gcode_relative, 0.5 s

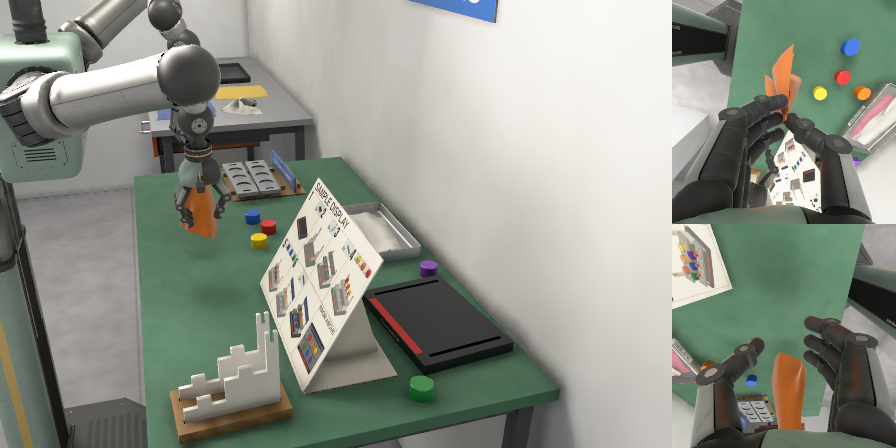R 365 -131 1013, 0 12 -99, -100 1 0, 46, tips 0 -32 145, 23 31 147, 0 31 147, -23 31 147. L 369 65 1127, 0 0 -100, 96 30 0, 0, tips 0 9 143, 23 -5 145, 0 -8 146, -23 -5 145. Base. Camera 273 -1489 1617, 26 87 -43, 96 -29 1

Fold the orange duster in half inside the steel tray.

T1 G91 G1 X18.4 Y8.3 Z11.6 A7.6 B0.2 C-1.0 S45.6
T2 G91 G1 X19.4 Y9.8 Z18.2 A0.0 B0.2 C18.3 S0.0
